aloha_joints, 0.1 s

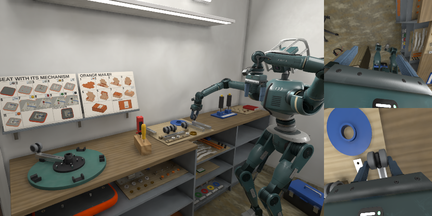R joints 102 76 -121 89 78 -68 84, 445 -536 871, 10 -23 -97, -92 -40 0, 52. L joints 143 39 -119 92 129 -97 45, 431 213 1202, 0 0 -100, 0 -100 0, 110. Torso joints 388. Base. Camera 1171 1122 1408, -23 -94 -25, -97 24 1
[2.496, 0.680, -2.079, 1.600, 2.253, -1.699, 0.780, 1.00, 1.775, 1.323, -2.114, 1.550, 1.362, -1.185, 1.459, 0.48, 0.388, 0.000, 0.000, 0.000]

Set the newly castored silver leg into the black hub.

[2.497, 0.681, -2.079, 1.601, 2.253, -1.699, 0.780, 1.00, 1.824, 1.355, -2.079, 1.610, 1.353, -1.273, 1.467, 0.48, 0.388, 0.000, 0.000, 0.000]
